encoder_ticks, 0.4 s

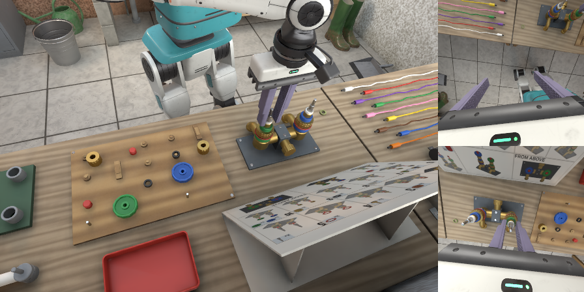R joints 107 23 -105 77 -73 86 -113, 536 -126 984, 0 0 -100, -28 -96 0, 27. L joints 144 50 -106 108 131 -104 59, 341 228 1179, 0 0 -100, 0 -100 0, 128. Torso joints 355. Base. Camera 771 -459 1429, -43 36 -83, 57 82 6
3261,2312,856,2920,1213,3026,763,27,3689,2617,842,3281,3537,860,2717,128,355,0,0,2048

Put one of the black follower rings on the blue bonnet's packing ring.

3269,2311,861,2916,1218,3037,762,32,3690,2617,842,3281,3537,859,2717,128,355,0,0,2048
